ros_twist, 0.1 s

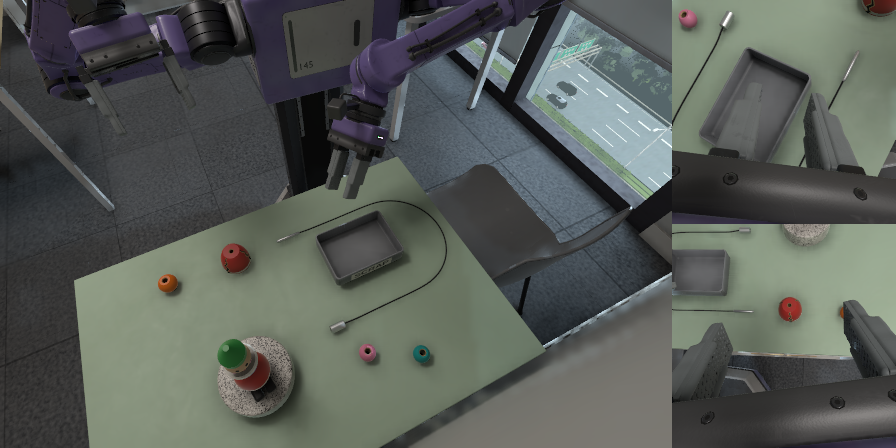R 355 -356 312, 64 14 -75, 27 -96 5, 94. L 463 -102 144, 46 -49 -74, -87 -40 -28, 37. Base. Camera 845 -249 672, -50 17 -85, 35 94 -2

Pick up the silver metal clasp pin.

right_twist: {linear: {x: 0.000, y: 0.000, z: 0.000}, angular: {x: 0.00, y: 0.00, z: 0.00}}
right_gripper: {position: 0.094}
left_twist: {linear: {x: -0.022, y: -0.081, z: -0.077}, angular: {x: 0.57, y: 0.48, z: -0.14}}
left_gripper: {position: 0.037}
cmd_vel: {linear: {x: 0.000, y: 0.000}, angular: {z: 0.00}}
